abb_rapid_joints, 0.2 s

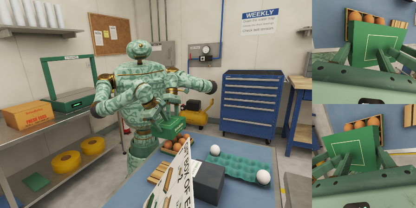R joints 80 15 -53 82 121 -119 -122, 542 -9 147, -5 44 -90, 64 -67 -36, 66. L joints 85 32 -69 125 103 -119 -20, 470 76 145, 41 -16 -90, 49 -79 37, 67. Torso joints 279. Base. Camera 1261 -248 501, -91 27 -31, 30 95 -6
T_ROB_R: MoveAbsJ [79.7,14.6,-52.7,81.7,120.7,-118.6,-121.5], vmax, fine, tool0;
T_ROB_R: g_MoveTo 66.3;
T_ROB_L: MoveAbsJ [85.4,32.3,-69.3,124.7,103.0,-118.9,-20.5], vmax, fine, tool0;
T_ROB_L: g_MoveTo 66.9;
Set_torso [278.6];
Set_base [0.0,0.0,0.0];

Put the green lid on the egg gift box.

T_ROB_R: MoveAbsJ [81.4,13.2,-53.9,78.2,122.7,-119.6,-120.1], vmax, fine, tool0;
T_ROB_R: g_MoveTo 65.8;
T_ROB_L: MoveAbsJ [83.3,33.6,-66.1,122.8,103.5,-116.0,-25.9], vmax, fine, tool0;
T_ROB_L: g_MoveTo 66.4;
Set_base [0.0,-0.1,0.0];
